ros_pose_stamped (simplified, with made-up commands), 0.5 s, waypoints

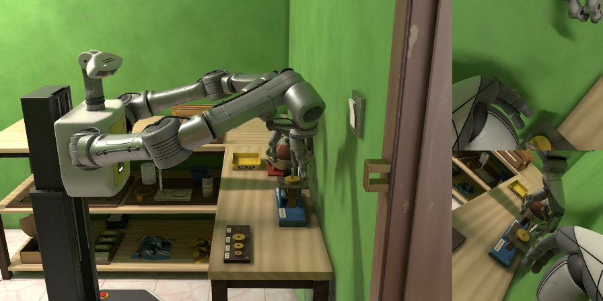R 715 -376 1087, 11 0 -99, 2 100 0, 69, tips 12 8 134, 26 93 136, 7 93 136, -11 43 71. L 699 -153 1028, 1 0 -100, -95 30 -1, 60, tips 12 -11 135, 24 -94 137, 7 -80 132, -11 -44 71. Base. Camera 568 -1561 1556, -4 94 -33, 100 4 -3
right_pose: {position: {x: 0.7149, y: -0.3756, z: 1.0867}, orientation: {x: 0.008, y: 0.999, z: 0.000, w: 0.054}}
right_gripper: {position: 0.0692}
right_thumb: {thumb_x: 0.0116, thumb_y: 0.0079, thumb_z: 0.1342}
right_index: {index_x: 0.0261, index_y: 0.0933, index_z: 0.1356}
right_middle: {middle_x: 0.0072, middle_y: 0.0933, middle_z: 0.1356}
right_ring: {ring_x: -0.0106, ring_y: 0.0433, ring_z: 0.0713}
left_pose: {position: {x: 0.6988, y: -0.1528, z: 1.0278}, orientation: {x: -0.593, y: 0.805, z: -0.002, w: 0.002}}
left_gripper: {position: 0.0602}
left_thumb: {thumb_x: 0.0120, thumb_y: -0.0106, thumb_z: 0.1345}
left_index: {index_x: 0.0244, index_y: -0.0936, index_z: 0.1368}
left_middle: {middle_x: 0.0065, middle_y: -0.0805, middle_z: 0.1316}
left_ring: {ring_x: -0.0111, ring_y: -0.0437, ring_z: 0.0708}
base: {forward: 0.0000, left: 0.0000, turn_left: 0.000}

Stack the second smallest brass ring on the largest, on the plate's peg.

right_pose: {position: {x: 0.7150, y: -0.3756, z: 1.0867}, orientation: {x: 0.008, y: 0.999, z: 0.000, w: 0.054}}
right_gripper: {position: 0.0698}
right_thumb: {thumb_x: 0.0121, thumb_y: 0.0079, thumb_z: 0.1343}
right_index: {index_x: 0.0261, index_y: 0.0935, index_z: 0.1356}
right_middle: {middle_x: 0.0072, middle_y: 0.0930, middle_z: 0.1356}
right_ring: {ring_x: -0.0106, ring_y: 0.0433, ring_z: 0.0714}
left_pose: {position: {x: 0.6988, y: -0.1529, z: 1.0277}, orientation: {x: -0.593, y: 0.805, z: -0.002, w: 0.002}}
left_gripper: {position: 0.0728}
left_thumb: {thumb_x: 0.0090, thumb_y: 0.0094, thumb_z: 0.1335}
left_index: {index_x: 0.0161, index_y: -0.1117, index_z: 0.1341}
left_middle: {middle_x: 0.0065, middle_y: -0.0466, middle_z: 0.0815}
left_ring: {ring_x: -0.0111, ring_y: -0.0435, ring_z: 0.0702}
